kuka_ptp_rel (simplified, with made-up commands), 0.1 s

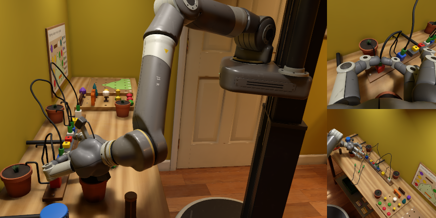R joints -47 75 28 79 97 -96 82, 568 516 83, 91 -15 -39, -16 -99 -1, 1, tips 0 -16 159, 30 106 170, 0 8 161, -30 106 171. Torso joints 832. Camera 189 1060 481, 17 -92 -35, -98 -20 6

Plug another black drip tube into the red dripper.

PTP_REL {A1 0.00, A2 -0.03, A3 -0.01, A4 0.09, A5 0.02, A6 0.00, A7 0.08}
GRIP(29.2)
SET_thumb({thumb_x 0.0, thumb_y -2.6, thumb_z 0.0})
SET_index({index_x 0.0, index_y 0.8, index_z -0.9})
SET_middle({middle_x 0.0, middle_y 2.5, middle_z -0.4})
SET_ring({ring_x 0.0, ring_y 1.4, ring_z -0.9})
